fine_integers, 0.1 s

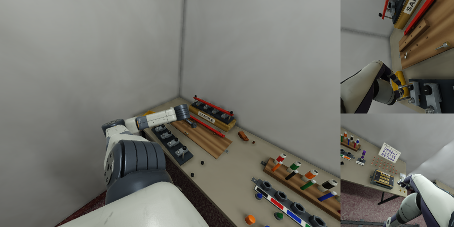R 338 -498 433, 0 0 -100, 100 0 0, 96, tips 15 -12 123, 21 106 124, 4 106 125, -13 107 122, -28 104 102. L 311 619 120, -43 40 -81, -68 -73 0, 3, tips 15 -33 124, 16 -58 126, 7 -45 64, -10 -43 57, -22 -42 51. Base. Head 67 36. Camera 85 80 608, 32 74 -59, 92 -40 0
33753,-49790,43340,-22206,-22218,-12,9600,1493,-1203,12306,2112,10564,12424,394,10632,12533,-1255,10668,12163,-2814,10436,10223,31076,61926,11974,-25950,10148,8482,321,1496,-3349,12406,1591,-5823,12553,669,-4517,6365,-1009,-4271,5652,-2169,-4176,5101,0,0,0,11642,6304

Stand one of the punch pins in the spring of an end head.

33706,-49804,43343,-22208,-22219,-8,9600,1492,-1200,12307,2112,10562,12425,393,10631,12533,-1256,10666,12164,-2815,10434,10224,27569,63891,11740,-24509,10221,10220,0,1600,-4144,12163,1709,-5044,12290,661,-4499,6295,-1013,-4261,5593,-2101,-4095,5165,6,-3,2,11631,6304
